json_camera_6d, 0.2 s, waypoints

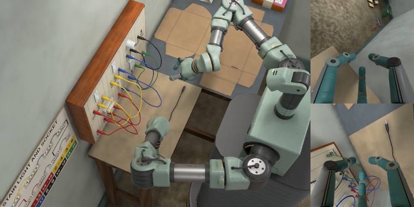R 93 -129 1753, -51 13 85, 10 99 -10, 35, tips 0 -26 146, 22 13 147, -22 13 146. L -57 310 1674, -29 91 28, -29 19 -94, 36, tips 0 26 147, 23 -13 147, -22 -13 147. Base. Camera 1660, 0 -49 -87
{"right": {"position": [0.093, -0.129, 1.753], "rotation": [0.856, -0.034, 0.515, 0.098, 0.991, -0.096], "gripper": 0.035, "thumb": [0.000, -0.026, 0.146], "index": [0.022, 0.013, 0.147], "middle": [-0.022, 0.013, 0.146]}, "left": {"position": [-0.057, 0.310, 1.674], "rotation": [0.913, 0.354, -0.205, -0.286, 0.195, -0.938], "gripper": 0.036, "thumb": [0.000, 0.026, 0.147], "index": [0.023, -0.013, 0.147], "middle": [-0.022, -0.013, 0.147]}, "base": [0.000, 0.000, 0.000]}

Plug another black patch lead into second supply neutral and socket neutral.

{"right": {"position": [0.113, -0.119, 1.774], "rotation": [0.927, 0.003, 0.375, 0.006, 1.000, -0.021], "gripper": 0.035, "thumb": [0.000, -0.025, 0.146], "index": [0.022, 0.013, 0.147], "middle": [-0.023, 0.013, 0.146]}, "left": {"position": [-0.057, 0.310, 1.674], "rotation": [0.913, 0.354, -0.205, -0.286, 0.195, -0.938], "gripper": 0.036, "thumb": [0.000, 0.026, 0.147], "index": [0.023, -0.013, 0.147], "middle": [-0.022, -0.013, 0.147]}, "base": [0.000, 0.000, 0.000]}
